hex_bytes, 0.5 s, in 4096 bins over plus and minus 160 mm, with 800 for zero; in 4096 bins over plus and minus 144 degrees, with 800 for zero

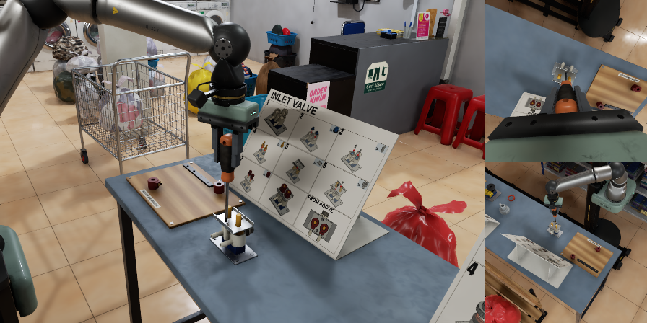R -21 361 780, 0 100 0, -85 0 52, 32. Base. Camera 582, 1 43 90, 100 -3 0

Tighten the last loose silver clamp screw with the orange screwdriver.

7F58068018017FDB93C33800800800
